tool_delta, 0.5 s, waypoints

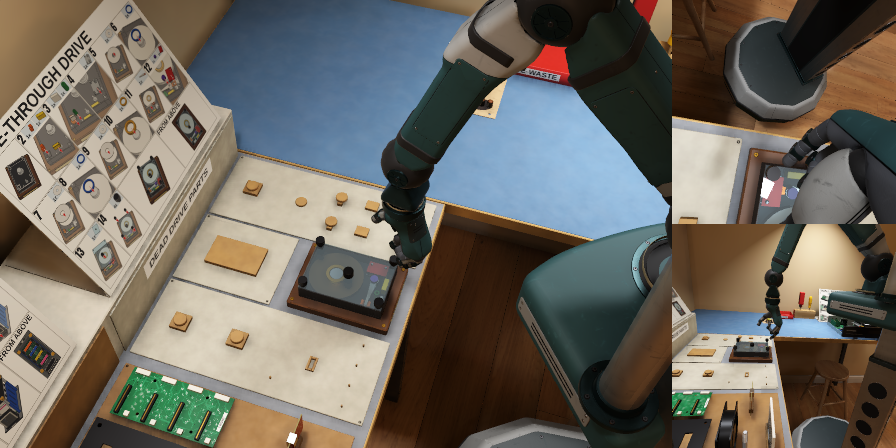R 92 1043 785, -38 80 47, 50 60 -62, 48, tips 15 4 124, 15 90 126, 7 44 74. Base. Camera 1145, 0 79 62, 100 0 0

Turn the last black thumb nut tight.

R498499502500486481501t500500500i500500499m500500499 B500500500
